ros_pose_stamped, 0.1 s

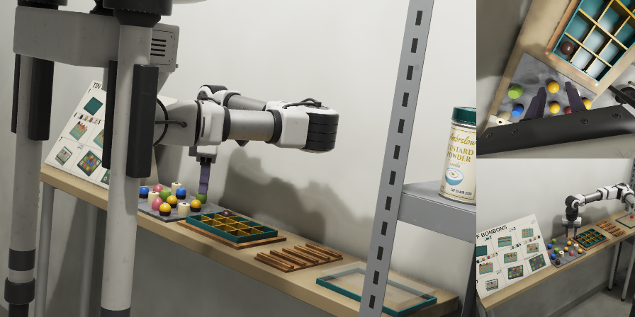R 617 201 73, 0 -1 -100, -71 -70 0, 38. Camera -502 -987 440, 71 69 -17, 71 -70 12
pose: {position: {x: 0.6170, y: 0.2015, z: 0.0733}, orientation: {x: 0.923, y: -0.385, z: 0.002, w: 0.003}}
gripper: {position: 0.0380}

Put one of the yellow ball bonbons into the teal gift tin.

pose: {position: {x: 0.6133, y: 0.2164, z: 0.0659}, orientation: {x: 0.923, y: -0.385, z: 0.001, w: 0.001}}
